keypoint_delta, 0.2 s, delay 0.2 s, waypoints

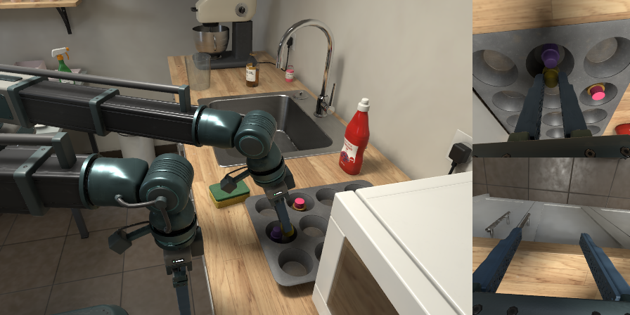R -93 509 347, 0 100 0, -23 0 97, 80. L 107 498 504, 30 95 8, -23 0 97, 18. Camera 559, 0 55 84, 100 0 0

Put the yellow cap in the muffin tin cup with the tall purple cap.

R499499500501501500501501500 L510503503482505489480505501
